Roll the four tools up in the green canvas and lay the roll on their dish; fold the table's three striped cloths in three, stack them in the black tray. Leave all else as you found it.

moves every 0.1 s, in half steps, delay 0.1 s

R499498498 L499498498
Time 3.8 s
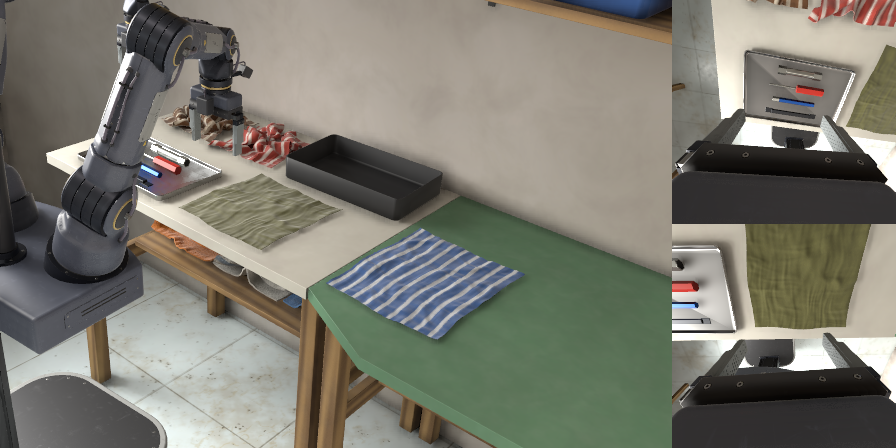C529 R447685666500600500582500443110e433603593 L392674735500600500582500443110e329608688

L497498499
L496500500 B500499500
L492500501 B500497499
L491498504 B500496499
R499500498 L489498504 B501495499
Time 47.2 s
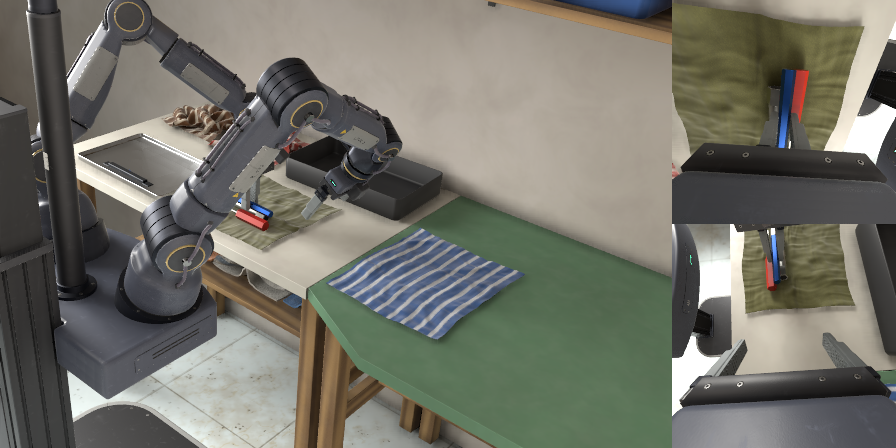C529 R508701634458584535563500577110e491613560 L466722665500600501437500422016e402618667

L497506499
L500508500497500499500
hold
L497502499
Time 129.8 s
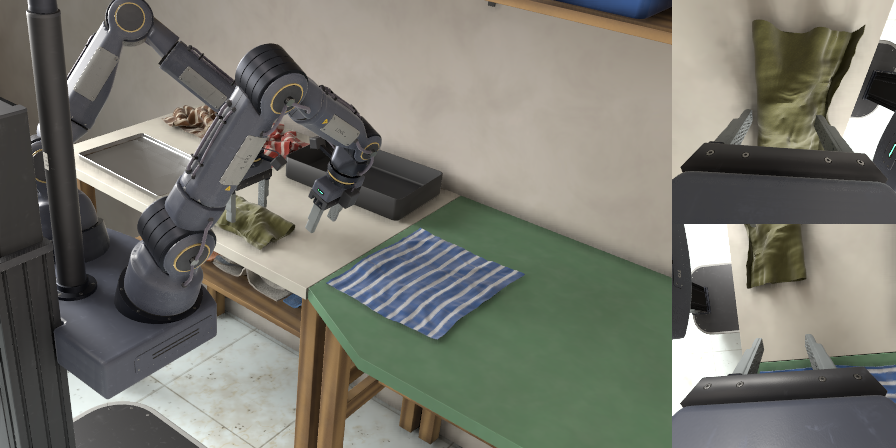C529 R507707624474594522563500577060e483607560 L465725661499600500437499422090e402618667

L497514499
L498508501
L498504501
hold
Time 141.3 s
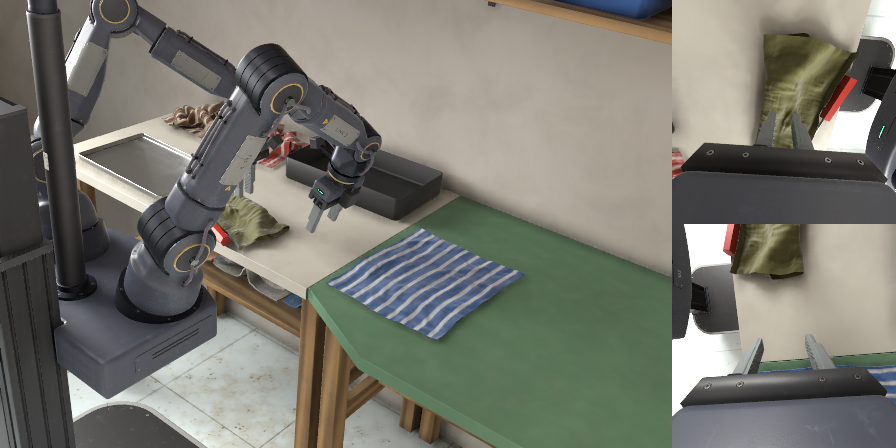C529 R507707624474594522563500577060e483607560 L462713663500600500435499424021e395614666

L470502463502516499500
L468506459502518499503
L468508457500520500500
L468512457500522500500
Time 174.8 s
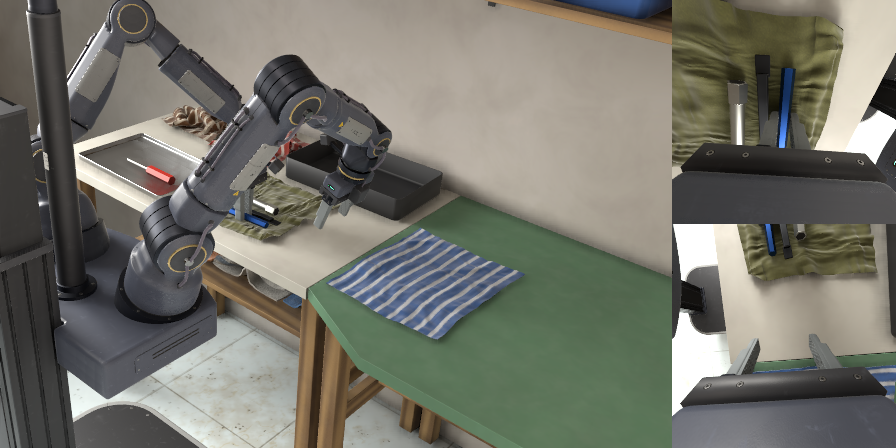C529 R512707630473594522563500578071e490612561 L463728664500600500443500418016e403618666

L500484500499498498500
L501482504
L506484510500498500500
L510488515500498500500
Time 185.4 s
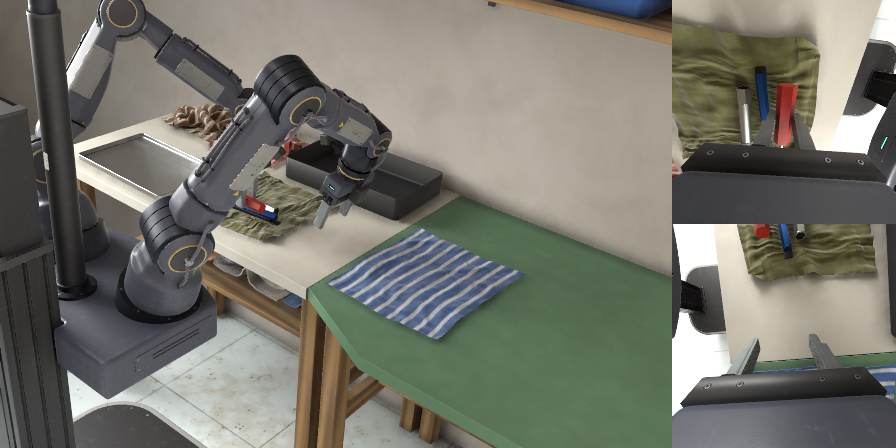C529 R512707630473594522563500578071e490612561 L465719661500600501437500422024e400616665

L509520490
L502510495
hold
L498498501
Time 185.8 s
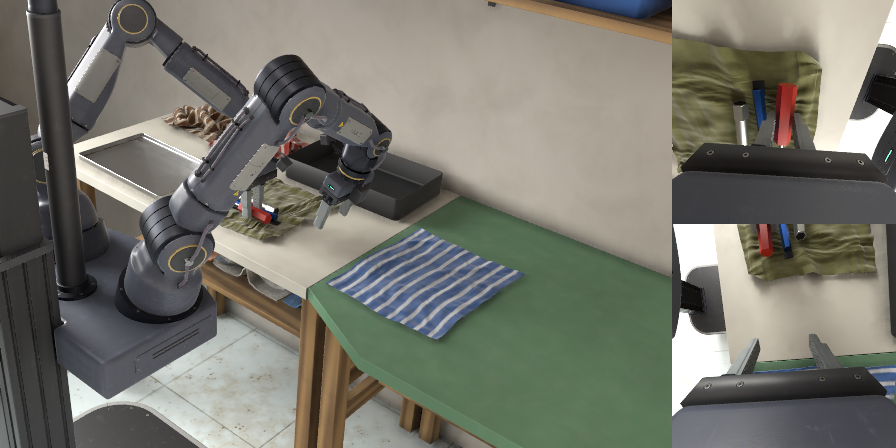C529 R512707630473594522563500578071e490612561 L468723659500600501437501422024e405618664

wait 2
L497502499498500501500
L497508499
L498510501
L496510501
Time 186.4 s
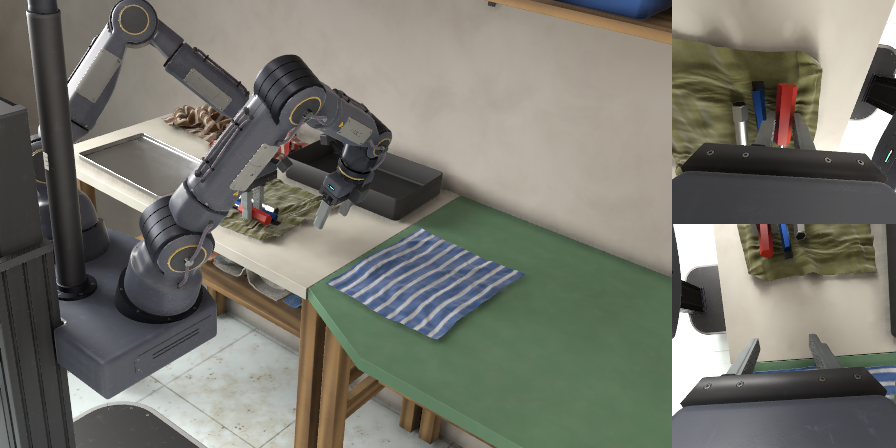C529 R512707630473594522563500578071e490612561 L468724659500600500437500422024e405619665

L497510499
L497510499
L497510499
L498510501
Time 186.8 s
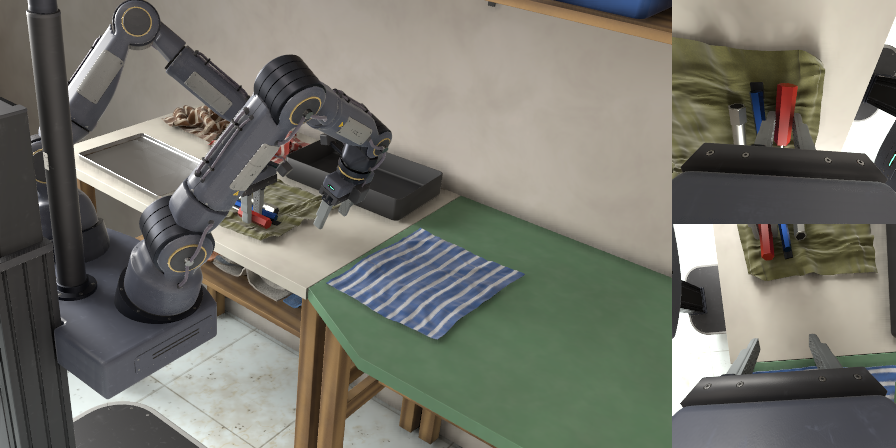C529 R512707630473594522563500578071e490612561 L468726659500600500437500422024e406619665

L498508501500502500500
L498508501
L497504499
L497498499
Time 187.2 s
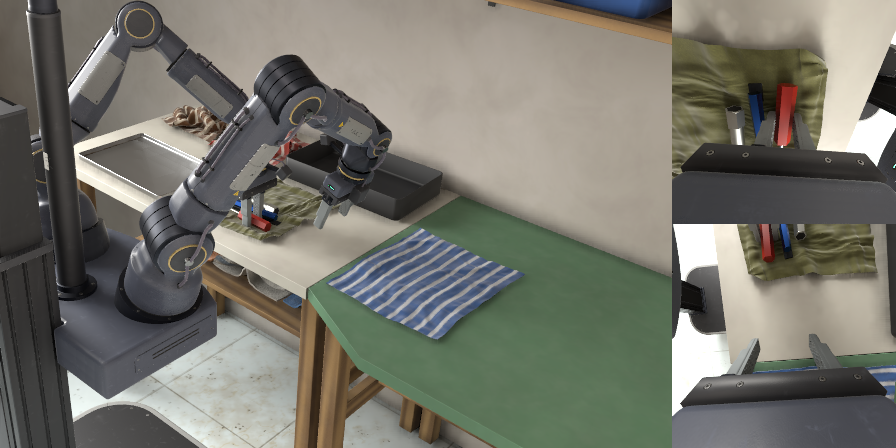C529 R512707630473594522563500578071e490612561 L468728659500600500437500423024e407620665

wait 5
L497498499500500500510
L497498499500500500505
hold
hold
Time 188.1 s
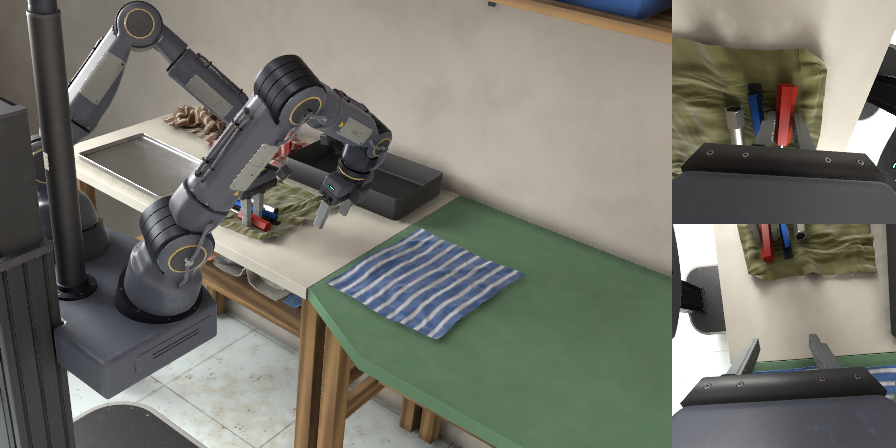C529 R512707630473594522563500578071e490612561 L468728659499600500437500423024e407620665

hold
L498500501
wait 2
R497498499500500500497 L497496499
R496498500499500498500 L497486499
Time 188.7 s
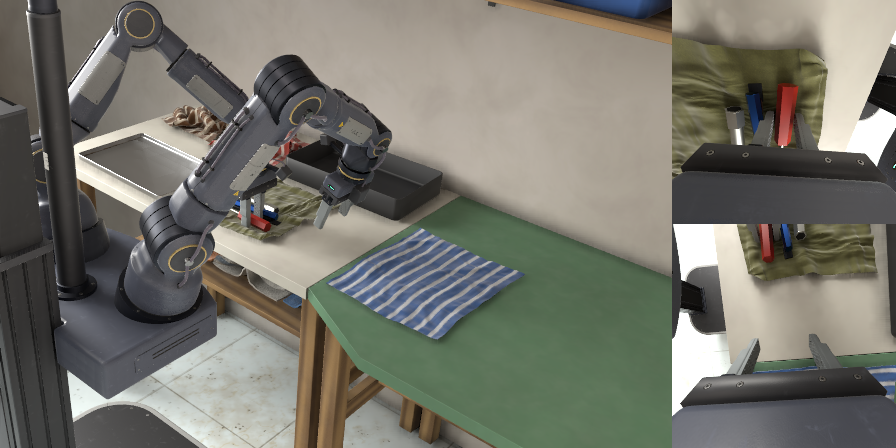C529 R512707630473594522563500578071e490612561 L468728659499600500437500423029e407620665

R492500501499500496500 L497476499499500498500
R480502504495500493500 L496466501
R467506504492500490484 L491462504
R455510507491498488500 L480470508
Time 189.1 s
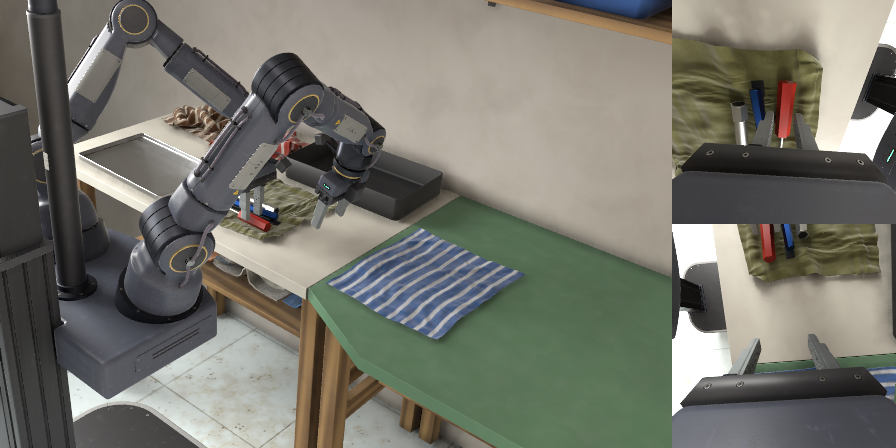C529 R509707630476595519563500578061e489611561 L468723659500600500437500423029e405618665

R446516511491498488490 L467480513500502500497
R443516514491498488500 L458490519
R443516514494498490492 L456492520
R444518516494496490500 L454494520500502500500
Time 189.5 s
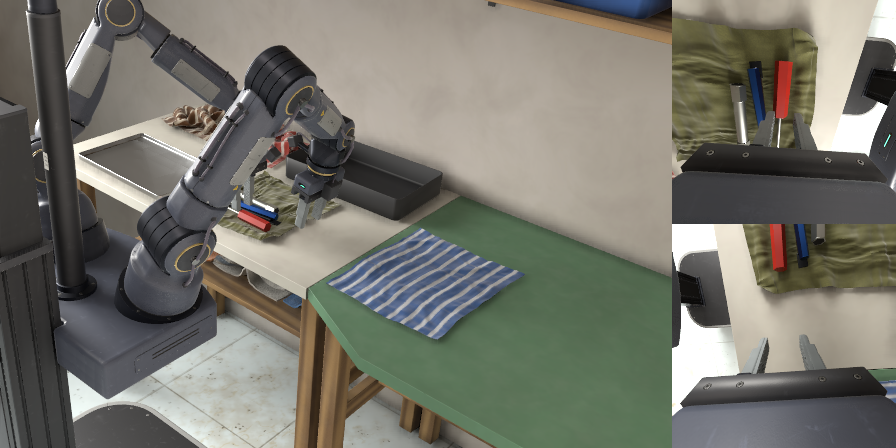C529 R499711633484598513562500579037e486609564 L461719662500600499436500423026e398615666

R442520517492496490493 L452494519
R445520518492498490500 L454496519500502500500
R444522516494498490497 L454498519500504500497
R447522517494496491500 L454504519500506500500
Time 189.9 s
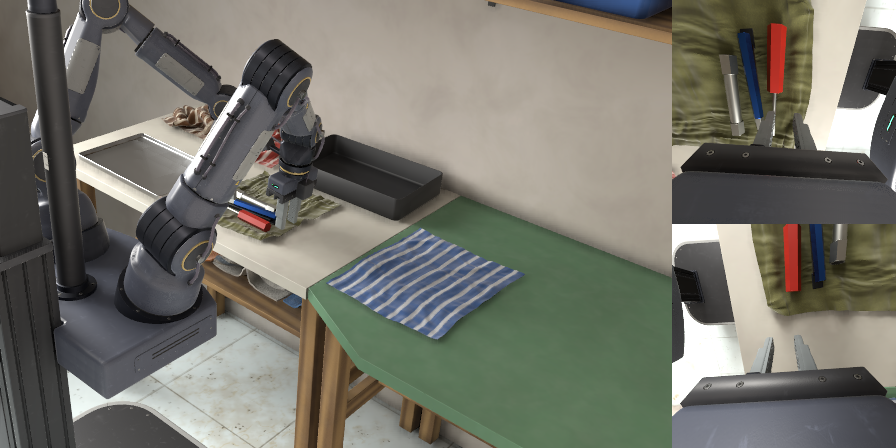C529 R487715637491599507560500580026e484609570 L451718666501600499435500424023e390612667

R449524518494494491500 L452510519502508499500
R454524519495494493500 L455516516502510499500
R459522516495494493496 L460516514500508500500
R467520513496494495500 L466516512500506500500
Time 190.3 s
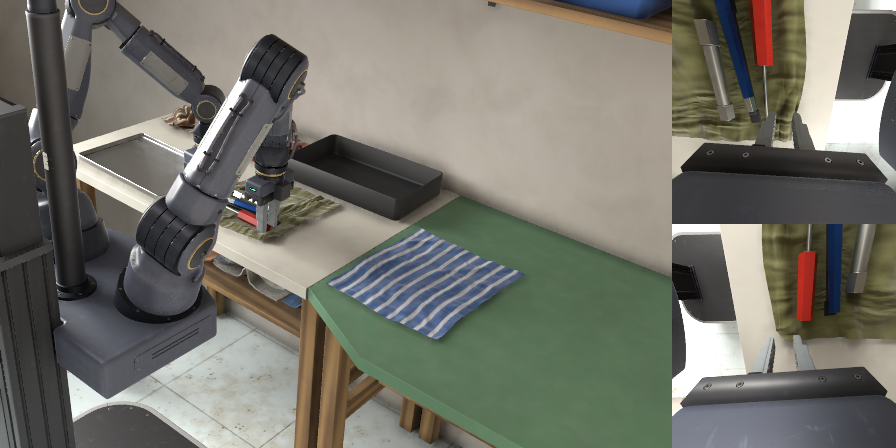C529 R477721641497600503557499582022e483610580 L442721670501600500430501429023e383611668

R472516511496496495500 L471516509500506500500
R480512508 L479514506
R487508505499498498500 L486508503501502502500
R494504502 L492504501
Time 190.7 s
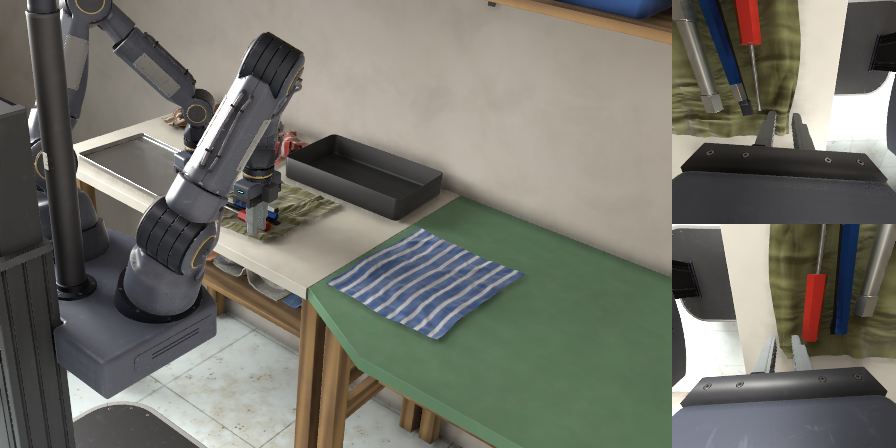C529 R472724643500600500555500584022e481611587 L437724673501600500428500431023e380611669

L497500499500502500500
hold
L499498498
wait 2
R497502497 L499504498502500499500
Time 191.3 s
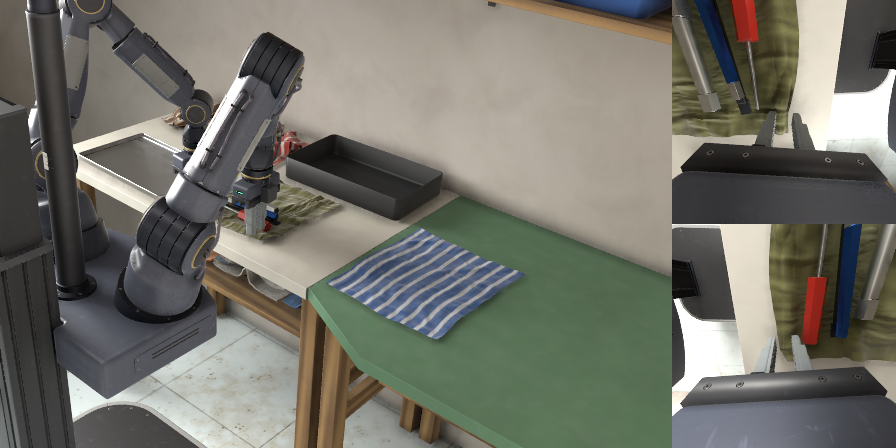C529 R471725643500600500554500584022e481611588 L436725673501600500427500432023e380611670

R497506497502500499500 L499508498
R499510496503500497500 L499510498502500499500
R499510496 L500508500503500497500
R497510499502500499500 L498508501
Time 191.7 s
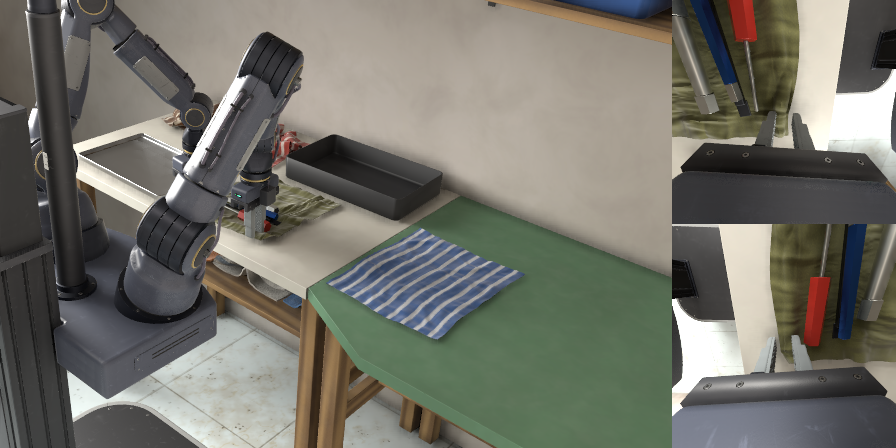C529 R471726643501600501554498584022e481611589 L436726673501600501427501432023e381611670

R497508499502500499500 L497508499502500499500
R499506498 L499506498502500499500
R499502496502500499500 L499502498
hold
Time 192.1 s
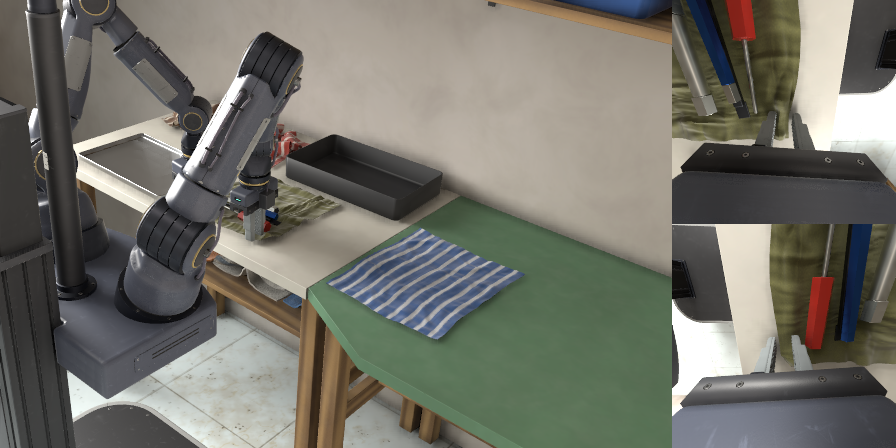C529 R471728643502600502554497584022e481611590 L436728673502600502427503432023e382612670

hold
hold
R500500500
R501502502 L500502500
R501504502
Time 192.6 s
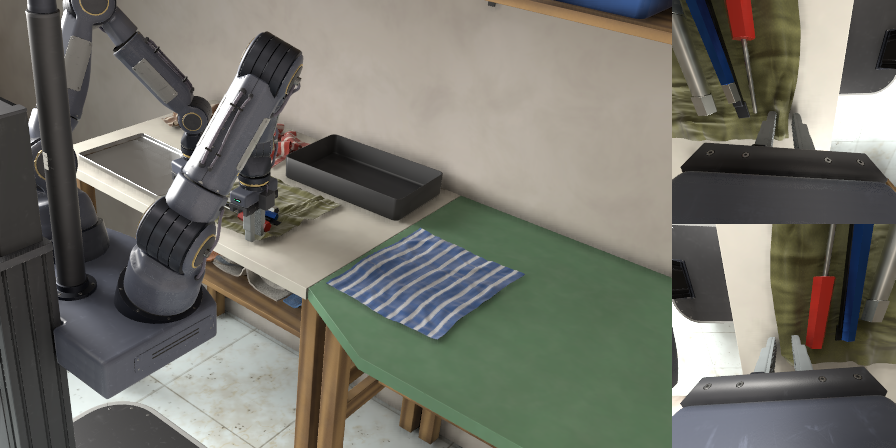C529 R471728643502600503554497584022e481611590 L436728673502600502427503432023e382612670

R500504500 L500504500
R499504498 L499504498
L499504498
L499504498500500500497
hold
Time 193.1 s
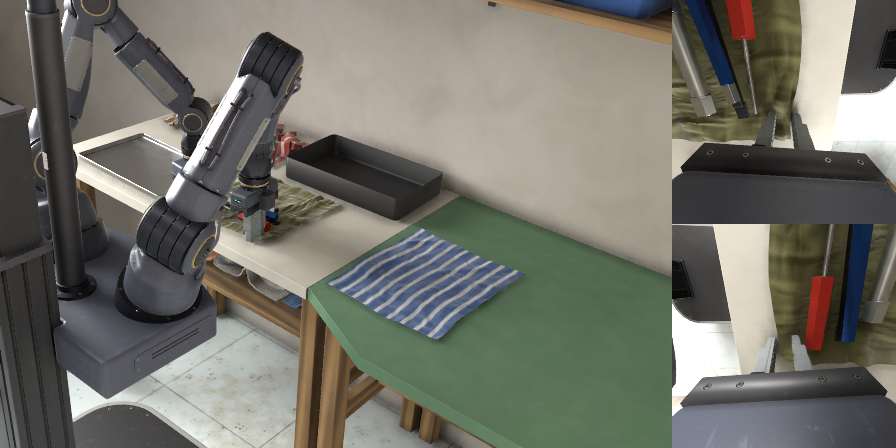C529 R471729643502600503554497584022e481612590 L436729673502600502427503432023e382612670

R499504498502498499495 L499504498502500499494
hold
R499502498499500498500 L497504499500500500500
hold
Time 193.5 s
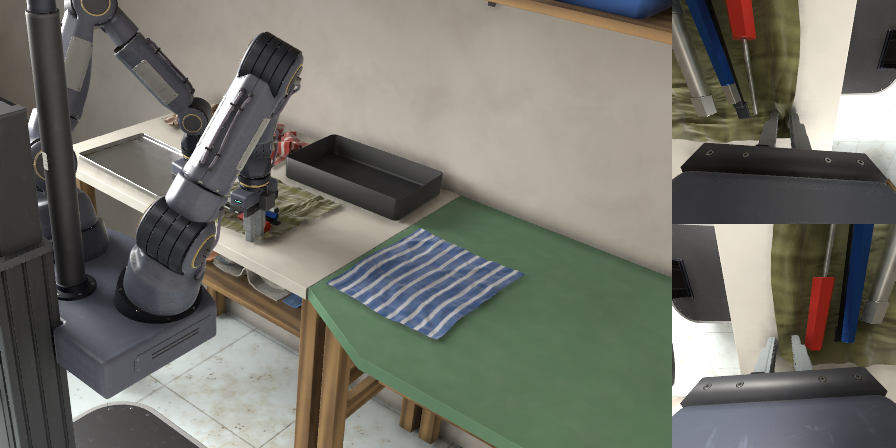C529 R471729643502600503554496584022e481612590 L436729673503600503427504432017e382612670

R499504498500500500500 L497502499
hold
R499502498
L499504498
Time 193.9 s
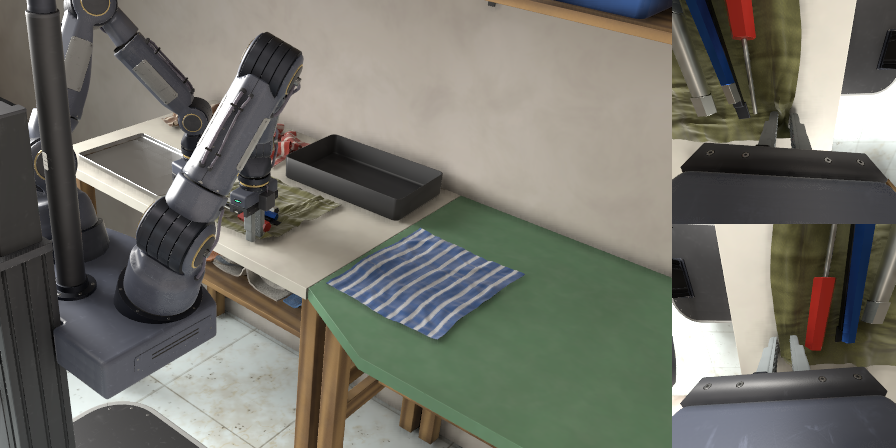C529 R471729643502600503554497584017e481612590 L436729673503600503427504432017e382612670

R499502498500500500496 L499504498500500500496
hold
R499504498 L499502498
hold
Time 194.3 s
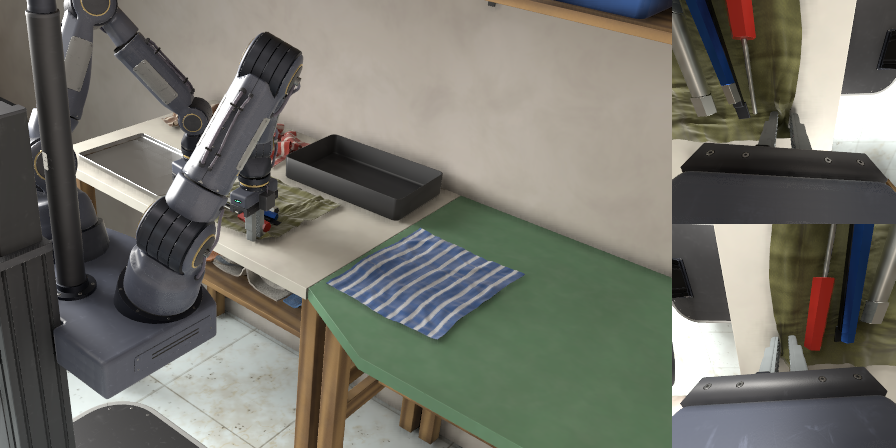C529 R471729643502600503554496584013e481612590 L436729673503600503427504432013e382612670

hold
R499502498 L497504499
R499502498500500500494 L497504499500500500494
R499502498500500500494 L497504499500500500494
R499504498500500500494 L497504497
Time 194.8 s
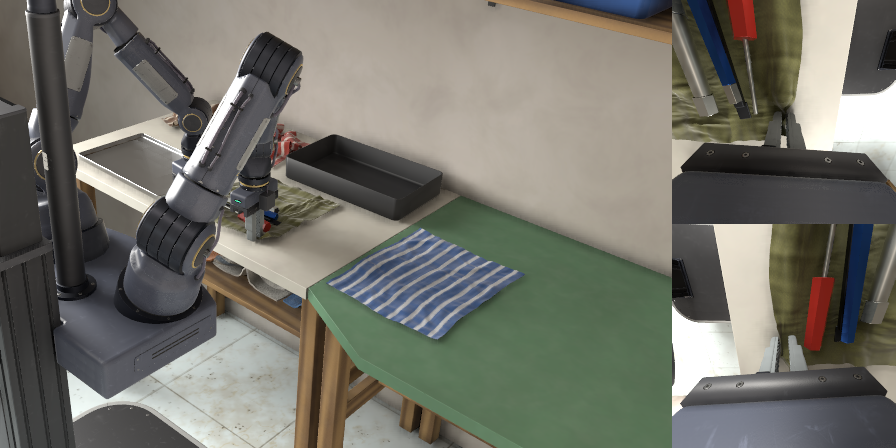C529 R471729643502600503554496584012e481612590 L437729673503600503427504432006e382612670

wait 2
R499502498
hold
R499504498
L497502499
hold
L497504499
R499502498
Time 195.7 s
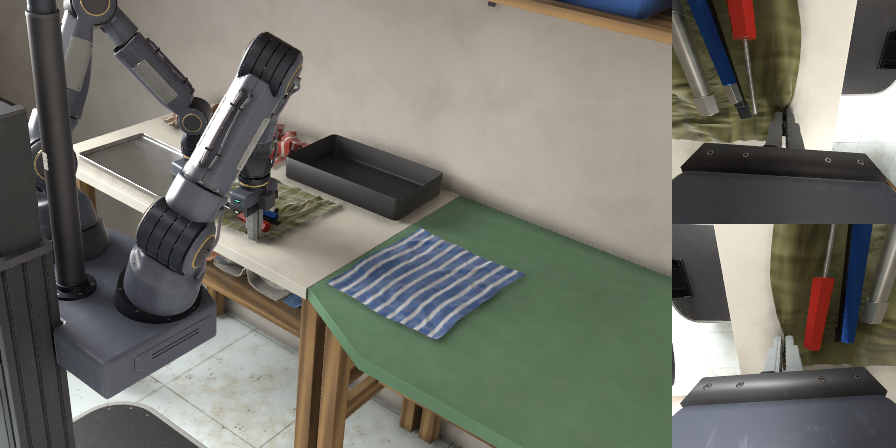C529 R471729643502600503554496584004e481612590 L436729673503600503427504432005e382612670

hold
hold
R499504498
hold
hold
hold
hold
R499502498
L497502499
hold
R499504498 L497504499
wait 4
R499502498
hold
hold
R499504498
L497502499
hold
L497504499501500502495
R499502498
hold
R499504498
hold
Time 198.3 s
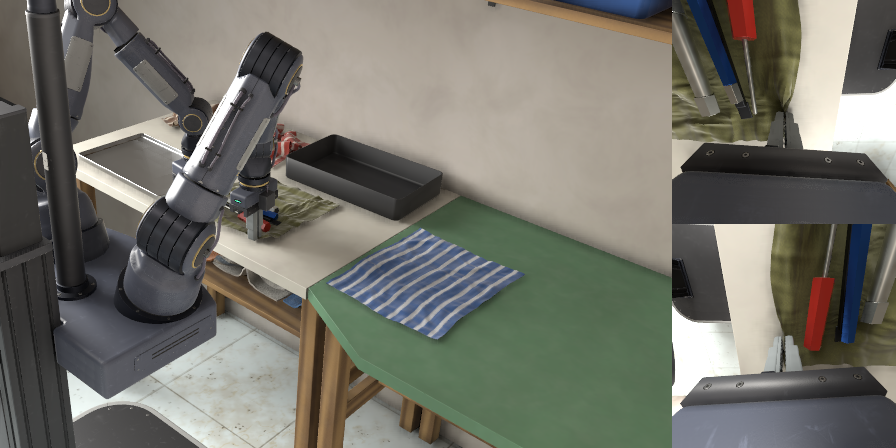C529 R471729643502600503554496584004e481612590 L436729673503600503427504431002e382612670

hold
hold
hold
R499502498
hold
hold
R499504498
L497502497
hold
L497504499
hold
R499502498
hold
R499504498
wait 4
R499498498498502501500 L497498499496500501500
R499494498495504504500 L497494497495498504500
R499488498493504505495 L497486499494496507500
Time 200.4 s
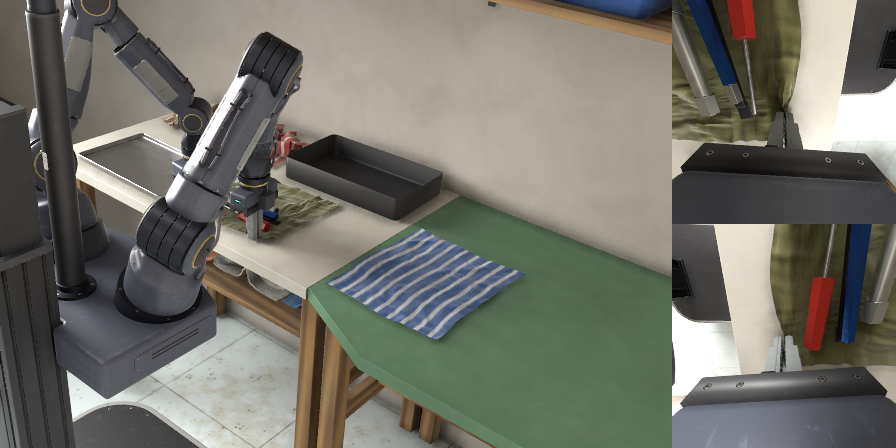C529 R471728643502600503554497584003e481612590 L436729673502600502427503431002e382612670

R500482500491504506500 L499480498492496507500
R503478503490504506500 L501478502490496508500
R504478505490504508500 L501478504490496508500
R505478507492504507500 L505480507492496507500
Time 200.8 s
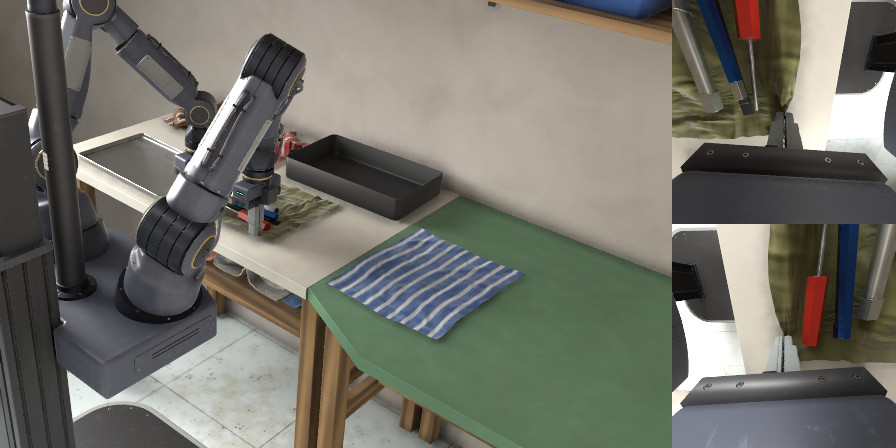C529 R471725644498600497557504582001e482612590 L436725673497600497429496429002e381612671

R508480510491506506500 L508482510492496507500
R512486513490506506500 L510484513490496508500
R512490513488504509500 L512488514488496509500
R512492513488504509500 L512492514490496508500
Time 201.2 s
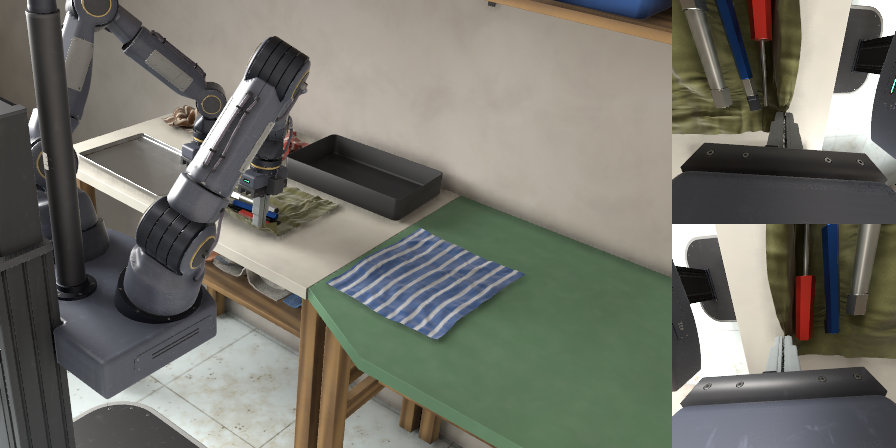C529 R473721646492599490559512580001e484614591 L438721675492599490432487428002e382614673

R512492514490504508500 L512494514490496508500
R511494517490504508500 L512494514490496508500
R513496516490502506500 L513496516490496508500
R513500516490502506500 L513500516492498507500
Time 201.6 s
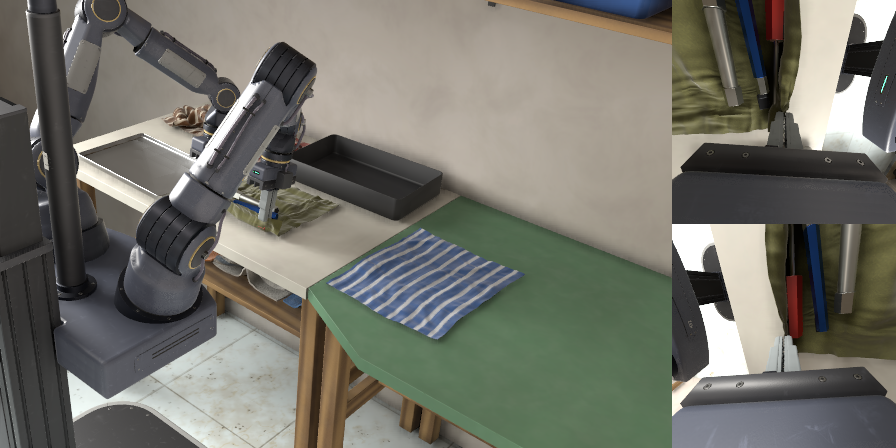C529 R476720649486597483560522577001e487617595 L441720679486597482435477427002e386618677

R515502516491502506500 L513502516492496507500
R515502516493502505500 L513502516495496509500
R512502514493502505500 L511502517494498507500
R512502514493502505500 L513502516494498507500
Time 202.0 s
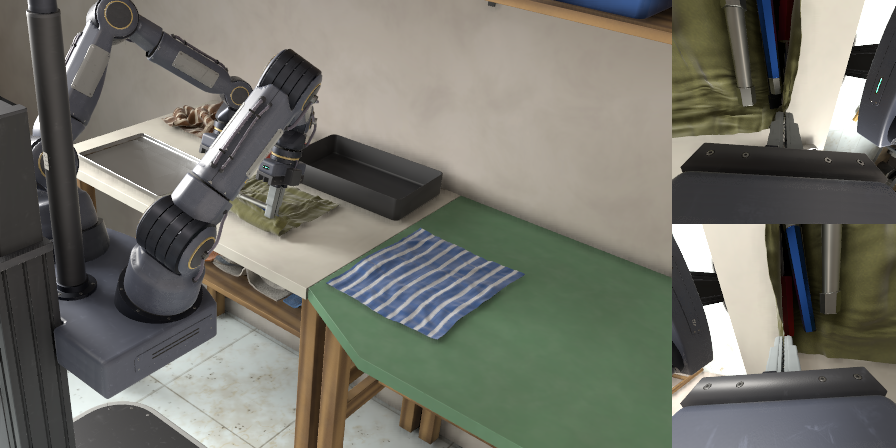C529 R479720653481595477560530574001e489622600 L444720682481595476439470427002e391622680

R513502516493500505500 L513502516494498507500
R513502516493500505500 L513502516495498504500
R513502516495500504500 L513500516495500504500
R513500516495500504500 L513500516
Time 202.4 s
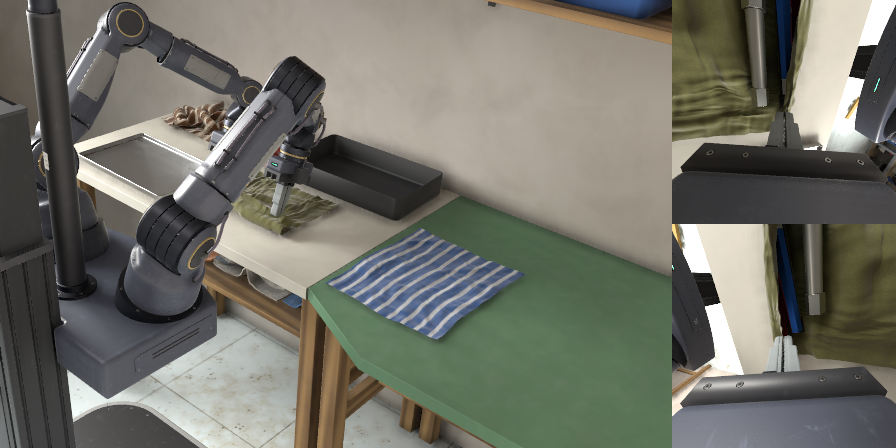C529 R482721657477593472559536572001e491627605 L447721686477593472441464428002e395627682

R512500513 L512500513497500503500
R509500512496500501500 L508500510
R507500508 L506500509496500501500
R505500507498500501500 L505500507
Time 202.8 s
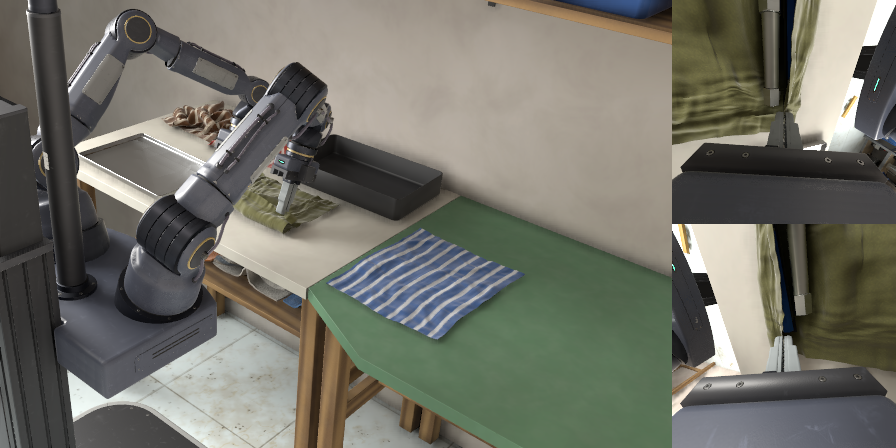C529 R485721660475592469558539571001e492631609 L450721689475592469442461429002e399631684

R503500503499500503500 L504500505498500501500
hold
R500498500
hold
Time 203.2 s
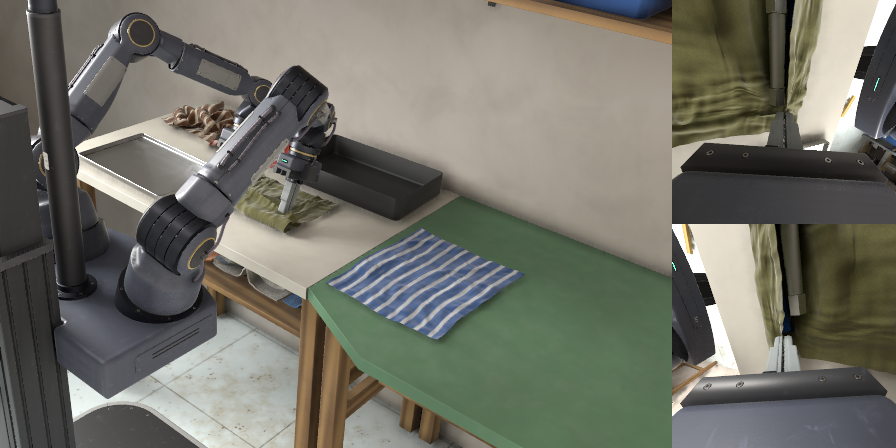C529 R486721661474591468558541571001e492632610 L451721691474591468442459430002e400632685

L497498499
hold
R501498502 L501498502
R504498505498500501500 L504498505499500503500
R507498508 L507498508
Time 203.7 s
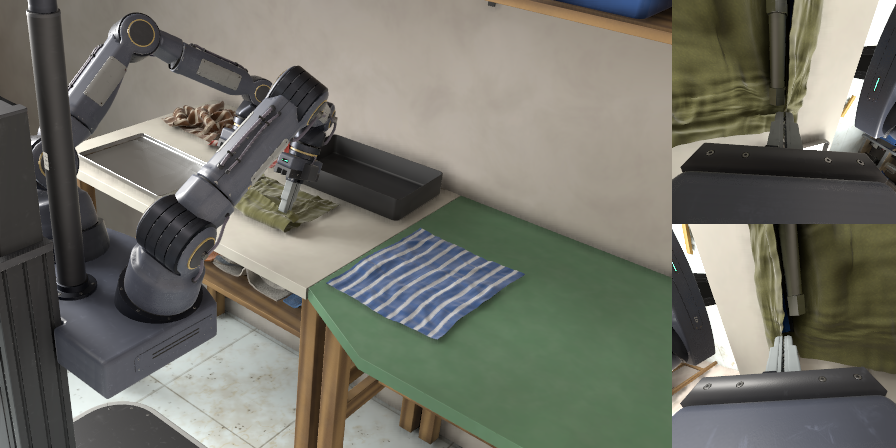C529 R486721662474591468558541571001e492632610 L451721691474591468442459430002e400632685

R509498512496500501500 L509496512497500503500
R510498513496500501500 L510496513
R513498516497500503500 L512498514497500503500
R512498514497500503500 L512498514497500503500
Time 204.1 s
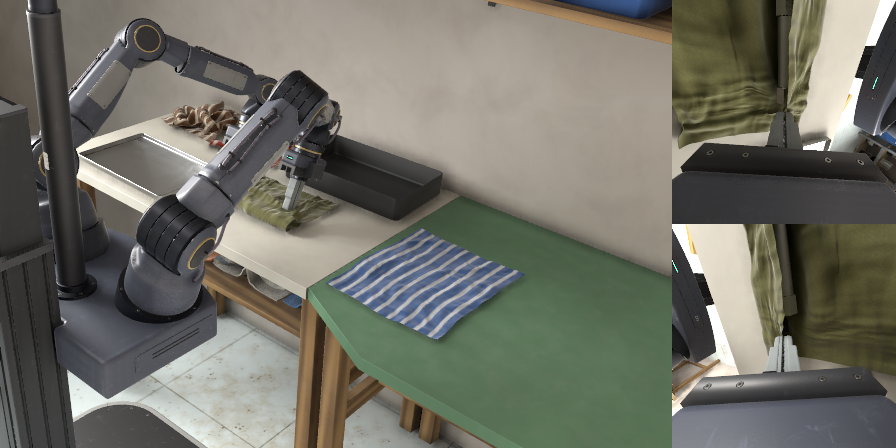C529 R488721664473590466557544569001e492635613 L453721694472590466443456430002e403635686

R513500516497500503500 L513498516497500503500
R513500516496500501500 L513498516497500503500
R513500516496500501500 L513500516497500503500
R512498514496500501500 L512500514497500503500
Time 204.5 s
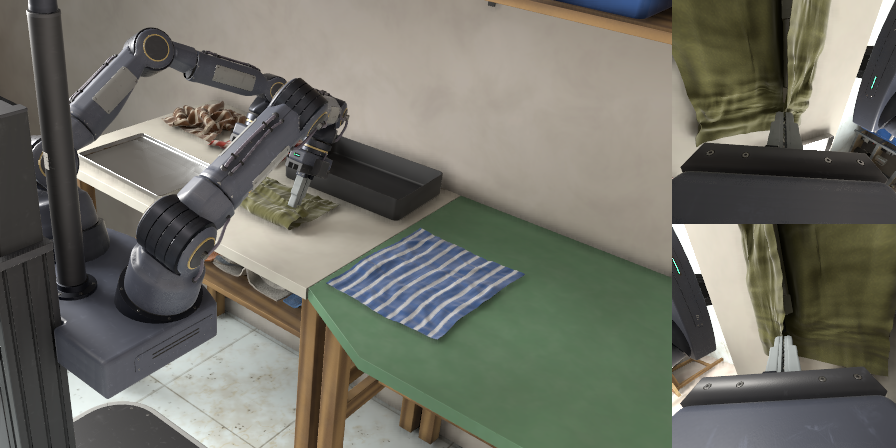C529 R491721668471589464556546568001e492641617 L456721697470588464444453432002e407640686

R512500514495500504500 L512500514497500503500
R512502513495500504500 L510502513494500502500
R511504511495500504500 L509504512494500502500
R507504508 L506504509497500503500
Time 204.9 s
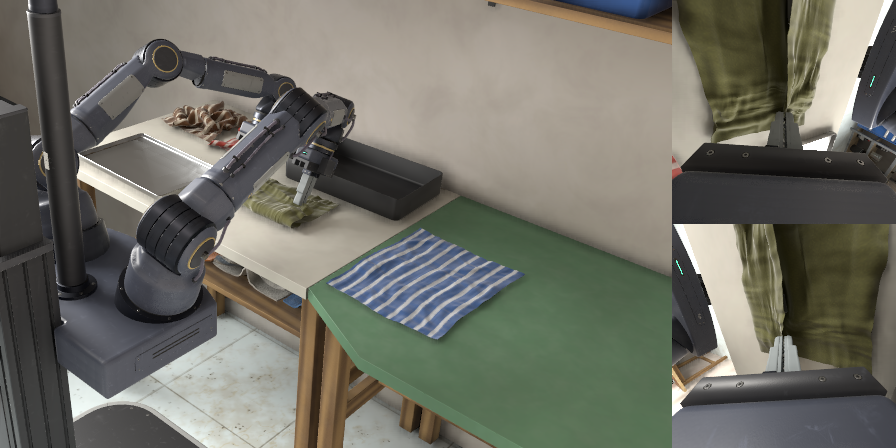C529 R494721672468586461555550567001e492647621 L459721701468586461445450433002e411647687

R504504505496500501500 L505504507497500503500
R501504502 L501504504
R501504502498500501500 L501504502
hold
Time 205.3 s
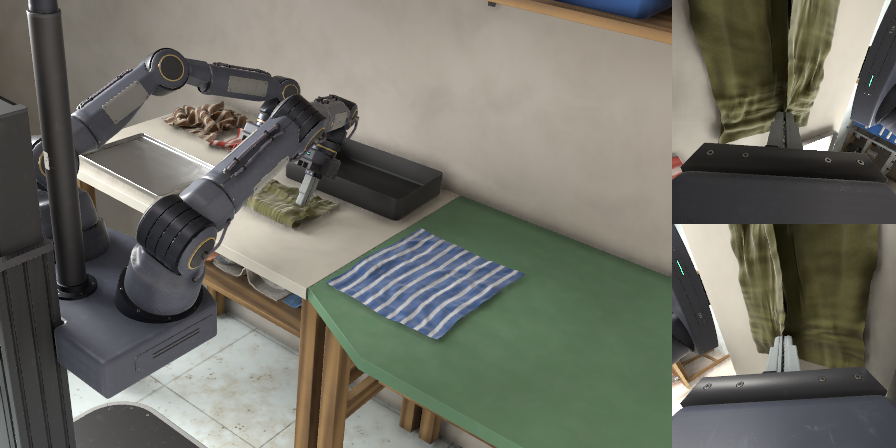C529 R495722673467585459554552566001e492651624 L460722702466585459446447434002e414652687

hold
hold
hold
R497504497501498502500 L499504496498498501500
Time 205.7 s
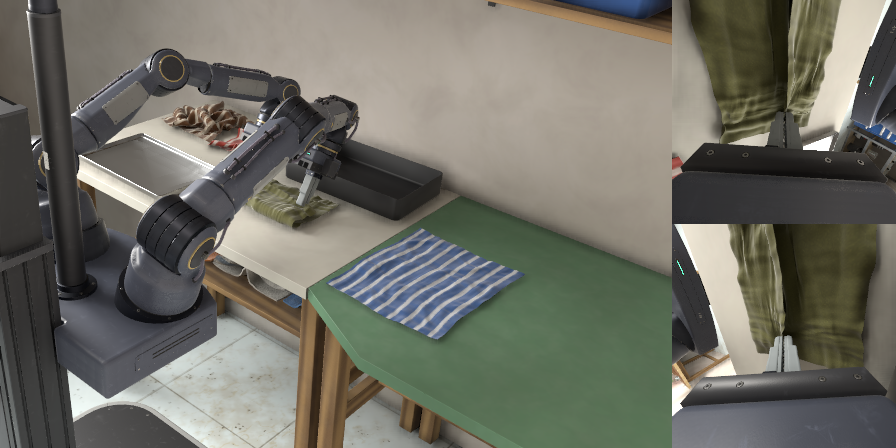C529 R495723673467585459554553565001e492652625 L460723702466585459446447434002e414652688

R497510497 L499510496
R497514497 L497512497
R499512496500500500510 L497510497500500500510
R499506496 L497508497
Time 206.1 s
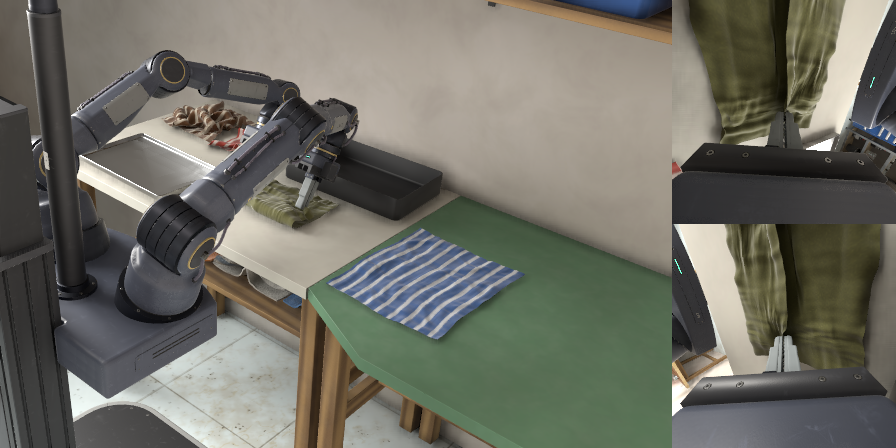C529 R495725673467585459553553566001e492653625 L460725702467585458447447434002e415653688

R499502496
hold
hold
hold
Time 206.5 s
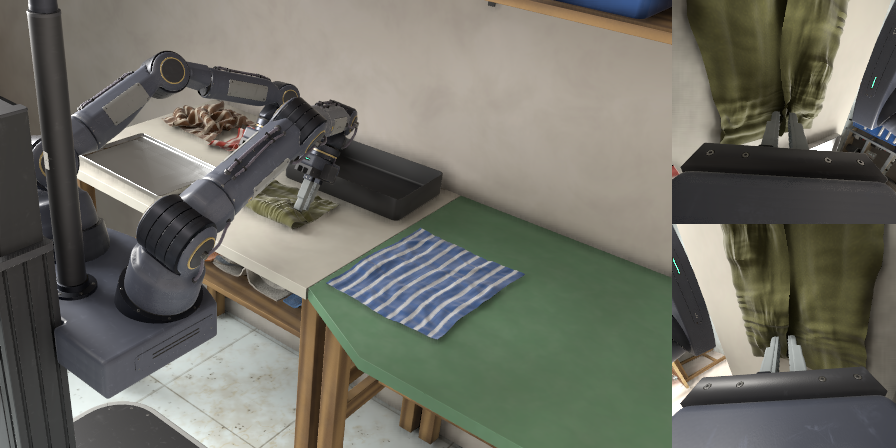C529 R495726673467585459553553566011e492653625 L460725702466584458447446434012e414653688

R499498498500500500503 L499498498500500500503
R500498500
hold
R501498502502500499500 L501498502502500499500
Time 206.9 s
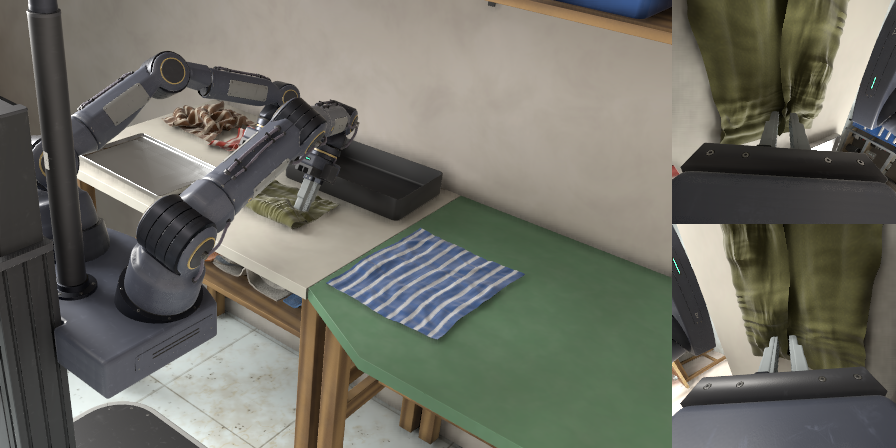C529 R495726673467585459553553566014e492653625 L460725702466584458447446434015e415653688

R503498503504500499500 L504496505504500499500
R505494507505500496500 L507494506507500495500
R508492510506500493500 L508492510508500493500
R510488513512500491500 L510490513510500492500
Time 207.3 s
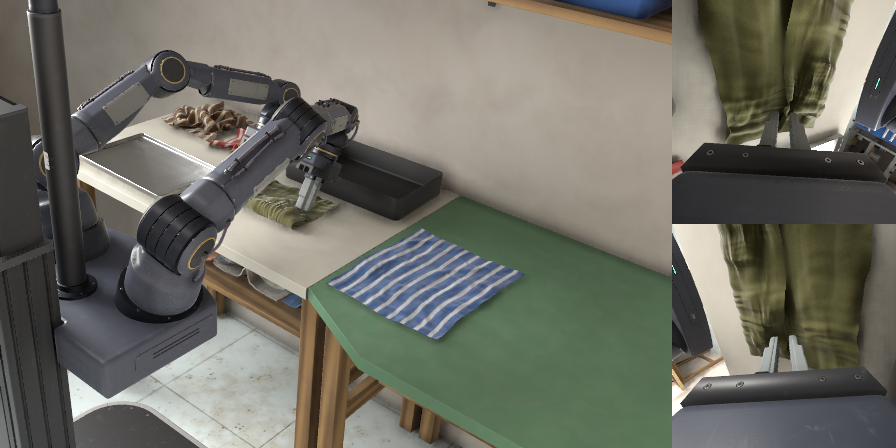C529 R496725674468586461554550567014e492653625 L461725703468586461446450433015e415653688

R512488514513500490500 L512488514512500491500
L508490510510500492500
R501496502503500497500
hold
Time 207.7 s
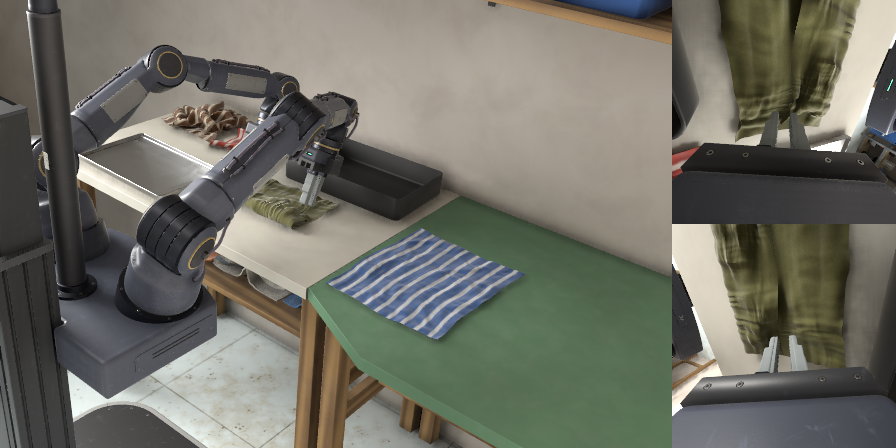C529 R498723677473590467557543570014e492650623 L463723706473590467443457430015e414650687

hold
hold
hold
R499500498
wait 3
R505494502505500496500 L503496503505500496500
R511490506510500492504 L507492508510502494503
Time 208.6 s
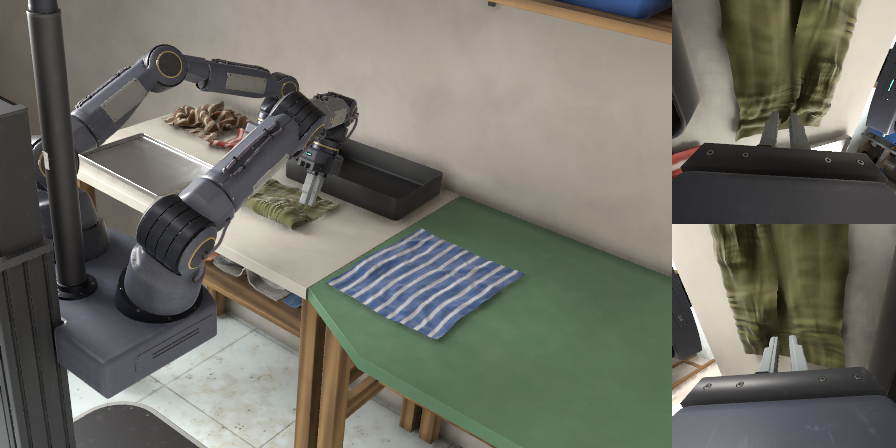C529 R498723677473591467557542571014e492650623 L463723706473591467443458429015e413649687

R518488512515500490500 L513488512515502490500
R522488517518500486506 L519488516517500484505
R527490519521502483500 L522490522521500483500
R530492522522502480500 L522496523525500481500
